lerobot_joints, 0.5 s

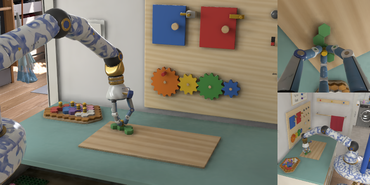R joints 14 67 -1 59 -11 56 -124, 635 -190 43, -6 -16 -99, -44 89 -12, 14, tips 0 -13 147, 13 7 147, -14 8 148. Torso joints 490. Base. Camera -830 -823 641, 89 34 -29, 36 -93 0
{"j1.pos": 14.0, "j2.pos": 66.8, "j3.pos": -0.7, "j4.pos": 58.7, "j5.pos": -10.8, "j6.pos": 56.0, "j7.pos": -123.7, "grip.pos": 10, "thumb_x.pos": 0.0, "thumb_y.pos": -13.1, "thumb_z.pos": 147.5, "index_x.pos": 13.0, "index_y.pos": 7.4, "index_z.pos": 147.4, "middle_x.pos": -14.2, "middle_y.pos": 8.3, "middle_z.pos": 147.5, "t1.pos": 490.1, "forward.pos": 0.0, "left.pos": 0.0, "turn_left.pos": 0.0}

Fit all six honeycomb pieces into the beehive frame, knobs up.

{"j1.pos": 14.0, "j2.pos": 66.5, "j3.pos": -0.7, "j4.pos": 58.8, "j5.pos": -10.8, "j6.pos": 56.2, "j7.pos": -123.8, "grip.pos": 24, "thumb_x.pos": 0.0, "thumb_y.pos": 18.7, "thumb_z.pos": 124.9, "index_x.pos": -25.2, "index_y.pos": -14.2, "index_z.pos": 112.0, "middle_x.pos": 24.3, "middle_y.pos": -13.4, "middle_z.pos": 113.1, "t1.pos": 490.2, "forward.pos": 0.0, "left.pos": 0.1, "turn_left.pos": 0.0}
